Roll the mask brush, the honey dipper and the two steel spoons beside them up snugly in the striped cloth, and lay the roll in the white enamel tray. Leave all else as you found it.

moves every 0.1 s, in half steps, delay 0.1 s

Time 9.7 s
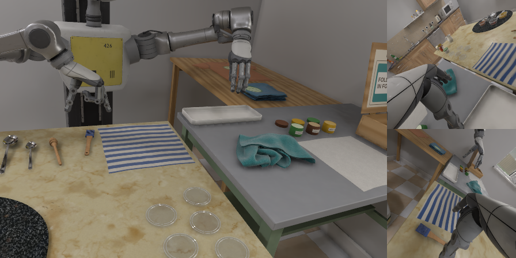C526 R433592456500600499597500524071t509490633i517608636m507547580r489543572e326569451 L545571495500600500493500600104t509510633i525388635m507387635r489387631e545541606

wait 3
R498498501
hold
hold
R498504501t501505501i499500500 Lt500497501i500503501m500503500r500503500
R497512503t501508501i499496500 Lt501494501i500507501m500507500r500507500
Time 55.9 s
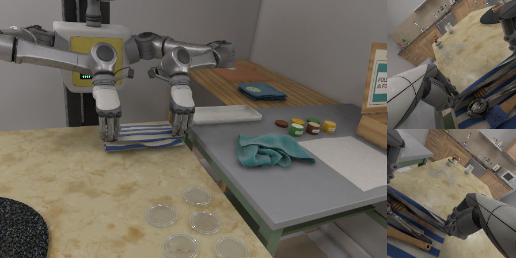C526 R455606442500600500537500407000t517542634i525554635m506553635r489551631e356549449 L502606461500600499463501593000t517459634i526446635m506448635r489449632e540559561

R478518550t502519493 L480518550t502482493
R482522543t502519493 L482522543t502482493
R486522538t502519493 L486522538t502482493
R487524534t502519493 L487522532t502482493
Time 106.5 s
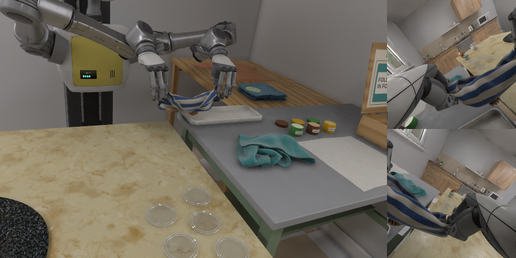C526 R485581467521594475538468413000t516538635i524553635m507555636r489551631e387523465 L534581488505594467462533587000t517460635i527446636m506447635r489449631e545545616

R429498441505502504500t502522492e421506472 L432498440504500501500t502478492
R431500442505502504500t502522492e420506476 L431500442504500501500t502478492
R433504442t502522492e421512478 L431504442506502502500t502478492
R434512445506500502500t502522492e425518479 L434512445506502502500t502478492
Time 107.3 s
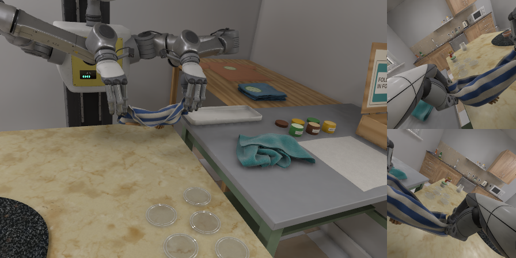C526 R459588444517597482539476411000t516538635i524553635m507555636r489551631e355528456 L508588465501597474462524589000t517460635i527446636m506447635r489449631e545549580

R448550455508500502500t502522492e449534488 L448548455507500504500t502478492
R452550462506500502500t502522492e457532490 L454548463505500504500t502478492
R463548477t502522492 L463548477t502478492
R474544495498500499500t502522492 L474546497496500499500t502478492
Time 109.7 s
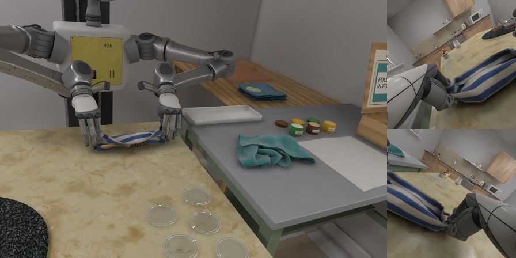C526 R442615444520595476538469413000t516538635i524553635m507555636r489551631e341549450 L493615466504595468462531587000t517460635i527446636m506447635r489449631e544570568

Rt502522492 Lt502478492
Rt502522492 L499498502t502478492
Rt502522493 Lt502478492
Rt502522493 Lt502478492
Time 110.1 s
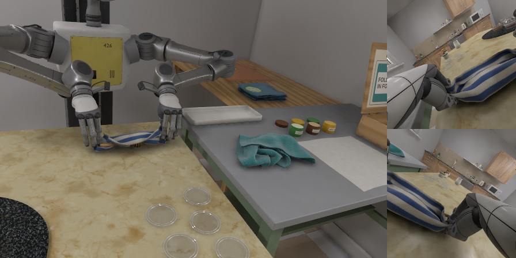C526 R442615444520595476538469413000t516538635i524553635m507555636r489551631e341549450 L493615466504595468462531587000t517460635i527446636m506447635r489449631e544570568

Rt502522492 Lt502478492
Rt502521492 Lt502478492
Rt502521492 Lt502478492
Rt502521492 Lt502478492
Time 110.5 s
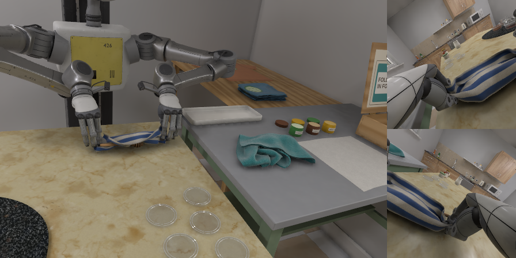C526 R442615444520595476538469413000t516538635i524553635m507555636r489551631e341549450 L493615466504595468462531587000t517460635i527446636m506447635r489449631e544570568

Rt502522492 Lt502478492
Rt502522492 Lt502478492
Rt502522492 Lt502478492
Rt502522492 Lt502478492
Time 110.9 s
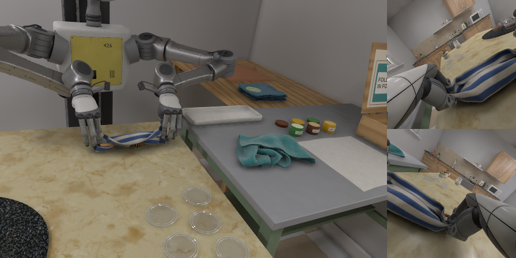C526 R442615444520595476538469413000t516538635i524553635m507555636r489551631e341549450 L493615466504595468462531587000t517460635i527446636m506447635r489449631e544570568

Rt502522492 Lt502478492
Rt502522492 Lt502478492
Rt502522492 Lt502478492
Rt502522492 Lt502478492
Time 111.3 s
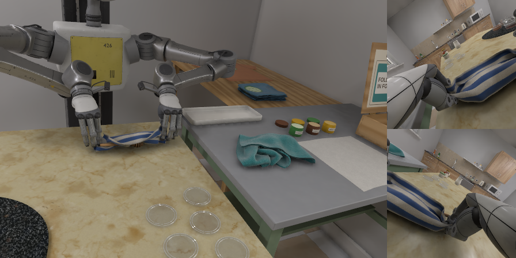C526 R442615444520595476538469413000t516538635i524553635m507555636r489551631e341549450 L493615466504595468462531587000t517460635i527446636m506447635r489449631e544570568

Rt502522492 Lt502478492
Rt502517494i499492497m499498498r500504501 Lt502483494i496509497m500501499r500496501
R497498503t500504498i501506501m500508500r500512501 L497498503t500497497i498495500m500490500r500488501
R496498505t498491499i501519500m500519501r500522501 L498496506t498511499i499483500m500480500r500475502
R494496507t498487500i500517500m500515500 L498496508t498514500i499479500r500482501
R495494505t498486500i499519498m500513500r500509499 L500494508t498514500i499481497m500487500r500492499
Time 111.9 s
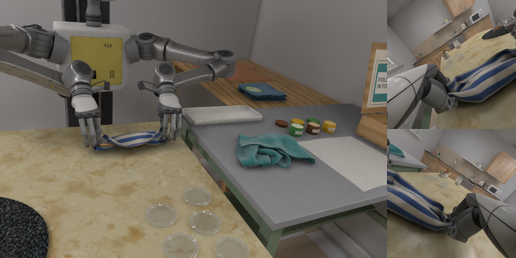C526 R441615444520595475538469413014t516535634i525563637m507567636r489567632e341549450 L493615466504595468462531587013t516465634i526437637m507433635r489431633e544570568

R493492504t499494500i499510499r500506499 L502494509t499507500i499491499r500496498
R489488501i500505500 L506488510t500502500e504486509
R487480501 L508480508
R492470498508500502500 L505468504507500504500i500501500
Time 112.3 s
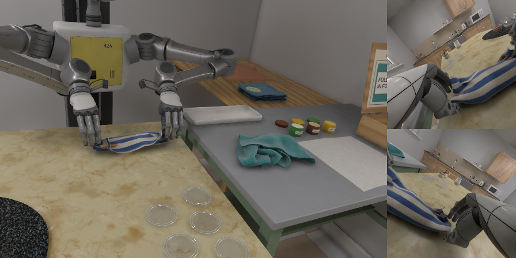C526 R440613444520595475538469413035t514525634i525576635m507576636r489576631e340548450 L494614468504595468462531587035t514475634i525424635m507425635r489424631e545569570

R501464498519500507500 L501462498519500507500
R503460497524500511500 L499458496524500511500
R504458499526500511500e504446516 L497458495526500511500
R504458499526500511500e505442518 L497456497526500511500
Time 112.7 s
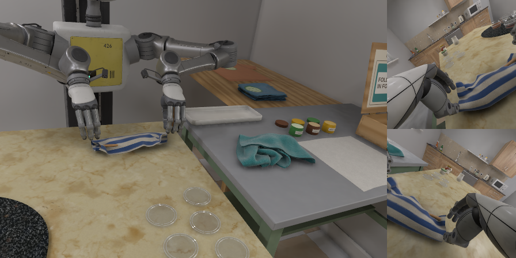C526 R439608444516598486539481410035t514525634i525576635m507576636r489576631e337541452 L494608468500598478461520590034t514475634i525424635m507424635r489424631e544560570

R504458499526500511500e508450517 L497458497526500511500
R504470499518500509500e508474508 L498470499521500508500
R502484501509500505500e508490502 L498484499
hold
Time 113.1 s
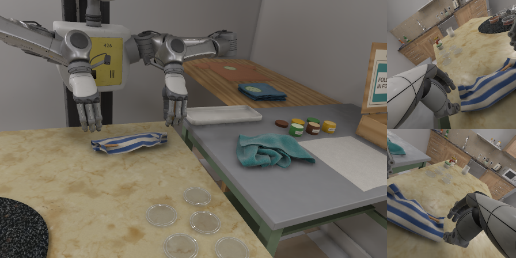C526 R440600445508600503540500408035t514525634i525576635m507576636r489576631e338531456 L494600468492600497460500592034t514475634i525424635m507424635r489424631e541549566

hold
hold
hold
R509502498498476499500t500498500i500502500m500502500r500502500 L496500491501502496500t500502500i500497500m500497500r500497500
R516506494496450501500 L494502478502504494500t499504500i500496500m500495500r500495500
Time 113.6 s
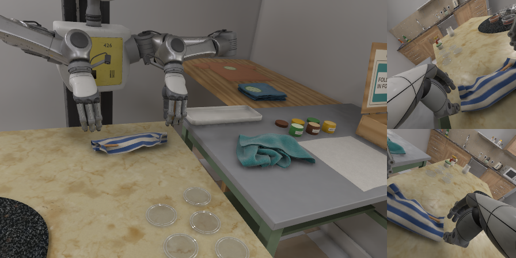C526 R440600445508600504540501408035t514525634i525576635m507576636r489576631e338531456 L494600468492600497460500592034t514475634i525424635m507424635r489424631e541549566

R520510489496436501500 L490502470502504492500i500496500
R522510489496436501500 L490502470502502492500
R521508491496434499500e496508499 L490504475502502492500
R521508493496434499500 L493506479502502492500
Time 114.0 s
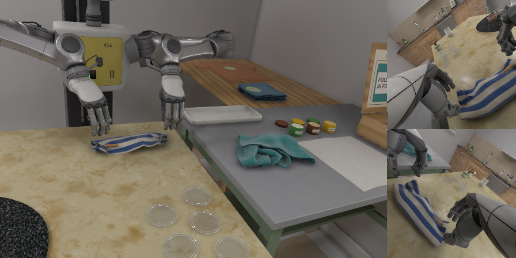C526 R444602443505600504568500427038t514524634i525578635m507578636r489578631e335535455 L493600463496600498462500593042t514478634i525420635m507420635r489419631e538549560

R521506491496436499500 L495508488
R521508491496436501500 L497508495501502498500
R523508492496436501500 L500512500
R523508492496436501500 L499512502e497502495
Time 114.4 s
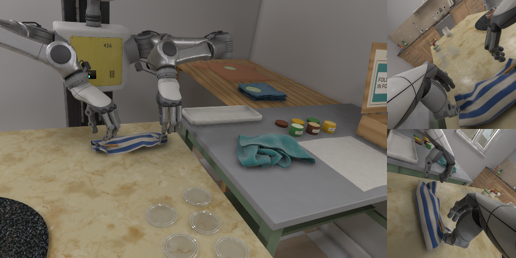C526 R448604441503600503594499465038t514524634i525578635m507578636r489578631e337534455 L492602459500600500463500593043t514479634i525420635m507419635r489419631e536550556

R521508491496436501500 L499512502
R520510495498438501500 L499512502
R517518498498448501500 L499512502
R513528499498460499500 L498512501
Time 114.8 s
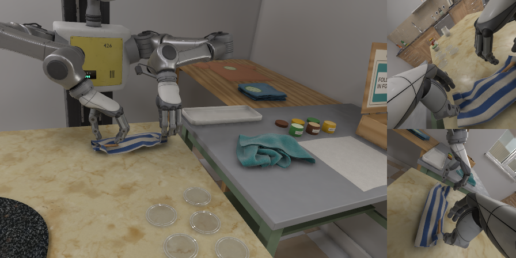C526 R453606439500600501599499515038t514524634i525578635m507578636r489578631e344540452 L492605459500600500464500593043t514479634i525420635m507419635r489419631e536550555

R504536499498478499500 L498512501
R500542500 L498512501
R499538502 L499512502
R499532502e511512497 L499512502
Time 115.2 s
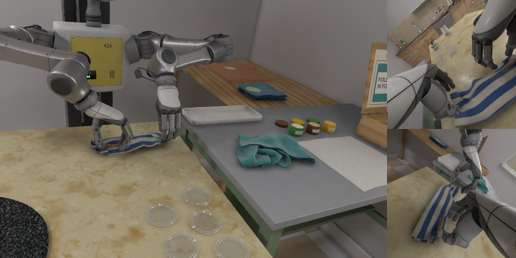C526 R455614438500600500594500533038t514524634i525578635m507578636r489578631e348549449 L491608459500600500464500593043t514479634i525420635m507419635r489419631e536552555

R499516502e509506498
hold
hold
hold
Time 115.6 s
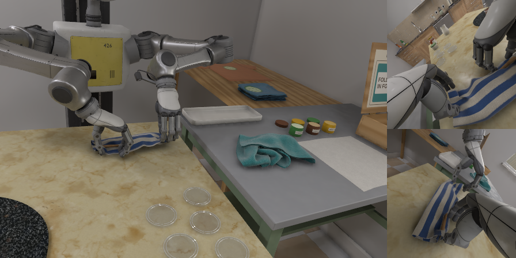C526 R455618438500600500594499533038t514524634i525577635m507578636r489578631e349550449 L491610459500600500464500593043t514479634i525420635m507419635r489419631e537553555

R499502502t501504500i500497500m500496500r500497500 Lt501495500i500503500m500503500r500503500
R499502504t501505500i500495500m500495500r500495500 Lt501494500i500505500m500504500r500504500
R501502504m500494500 Lt501494500m500504500r500504500
R501502504t501505500i500495500m500494500r500495500 Lt501495500i500505500m500504500r500504500
R500502506i500495500m500494500r500495500 Lt501496500i500505500m500504500r500504500
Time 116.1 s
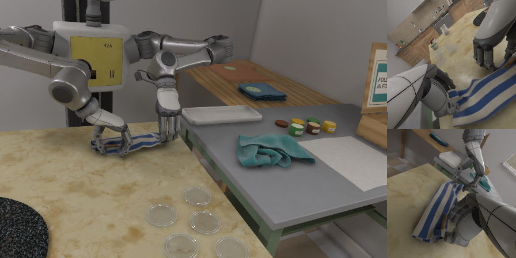C526 R455618439500600500594500533031t515527634i525573635m507573636r489574631e349550449 L491610459500600500464500593033t515473634i525424635m507423635r489423631e537553555

R500502506t501504500i500495500m500494500r500495500 Lt501496500i500505500m500504500r500504500
Rt501505500i500495500m500494500r500495500 Lt501496500i500505500m500504500r500504500
R501502504t501505500i500495500m500494500r500495500 Li500505500m500504500r500504500
R503502505t501506500i500495500m500494500r500495500 Lt501497500i500505500m500504500r500504500
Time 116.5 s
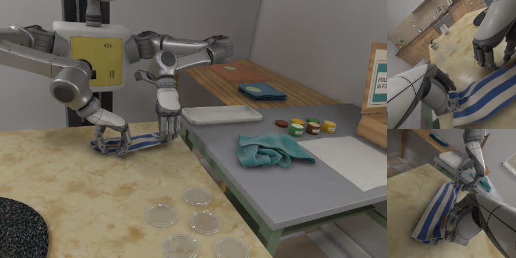C526 R456618439500600500594500533022t515529634i525568635m507566636r489568631e349550449 L491610459500600500464500593023t515468634i525430635m507428635r489427631e537553555

Rt501506500i500495500m500494500r500495500 Lt501496500i500505500m500504500r500504500
R503504505t501507500i500495500m500494500r500495500 Li500505500m500504500r500504500
R503504505t501508500i500495500m500494500r500495500 Lt501496500i500505500m500504500r500504500
R503504505t502509499i500495500m500494499r500495500 Lt501496500i500505500m500505500r500504500
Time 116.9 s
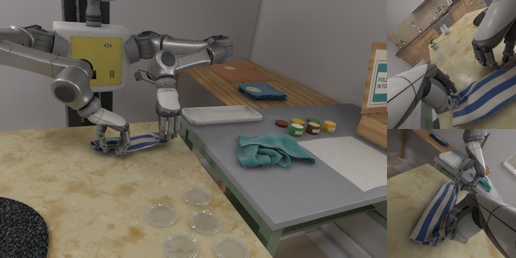C526 R456617439500600500594500533012t515532635i525562636m507558636r489562631e350549449 L491610459500600500464500593013t516464634i525436636m507433635r489433631e537553555

R503504505t502511499i500494500m500495500r500495500 Li500505500m500505500r500504500
Rt502510499i500494500r500495500 Lt501496500i500506500m500505500r500504500
Rt502509499i500494499m500498500r500495500 Lt501496500i500506500m500505500r500504500
Rt502509499r500496500 Li500506499m500505500r500504500
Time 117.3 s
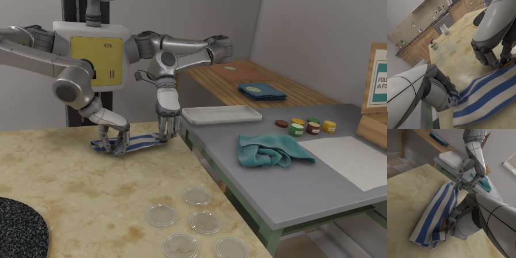C526 R457617440500600500594500533000t516539636i525555636m507552636r489556631e350549449 L491610459500600500464500593003t517460634i525442636m507439635r489438631e536553555

Rt502509499 Lt501496500i500505499m500505500r500504500
Lt501495500m500505500r500504500
Rt502513496i498495498m499497498 Lt501494500m500505500r500504500
Rt502520493i497492497m499495497 Lt501496499i499504499m500501500r500505500
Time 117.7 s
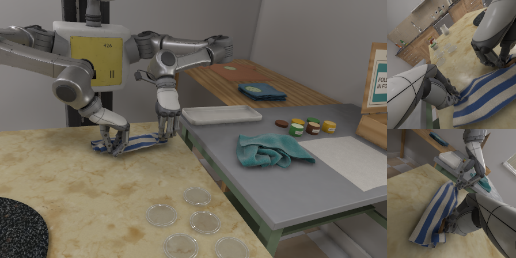C526 R457617440500600500594500533000t517542636i525552635m507552636r489552631e350549449 L491610459500600500464500593000t517459635i526446636m507445635r489442631e537553555

Rt503524490i497489495m499493496 Lt501488496i498507497m500502499r500505500
Rt503523491i497489495 Lt502481493i496511496m499504498
Rt502522491 Lt503477491i496513494m499506497
R499496502t502521492 L499494504t503477491
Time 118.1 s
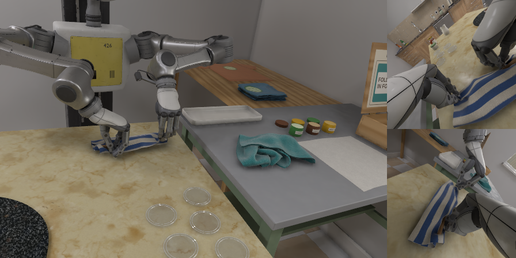C526 R457618440500600500594500533000t518545635i527552635m506551635r489552631e350549449 L491610459500600500464500593000t517457635i526446636m506448635r489448631e537553555

R499486504t502521492 L496488507t503478491
R496476505t502520492 L495484509t502480492i494513495
R492468506t502520492 L495482511t502480492
R490466508t502520492 L495482509t502481493
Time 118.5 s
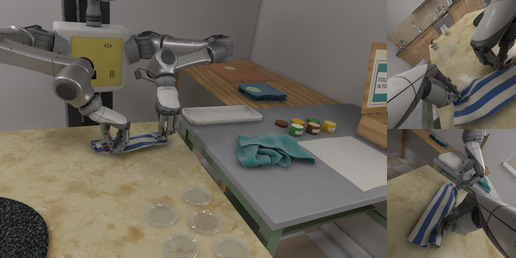C526 R457615440500600500594500533000t518546635i526553635m506551635r489552631e350549449 L491608460500600500464500593000t518454634i528446636m506450634r489449631e537552555

R490466508t502520492 L496484507t502480492
R494476507t502520492 L496490505t502480492
Rt500500499i498502500m500504500r500504500 Lt502480492
R498498501 Lt502480492
